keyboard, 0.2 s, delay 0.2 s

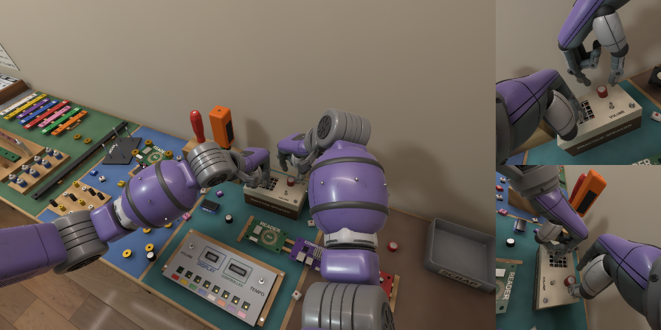R 67 520 444, 0 100 0, -56 0 83, 18, tips 15 24 124, 15 70 125, 6 43 74, -10 41 66. L 8 555 452, 27 96 3, -43 14 -89, 0, tips 21 -42 81, 19 -38 121, 6 -44 75, -10 -40 67. Base. Camera 630, -5 74 68, 100 7 0

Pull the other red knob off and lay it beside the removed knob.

R> f4 x1 L> index -1 -2 0
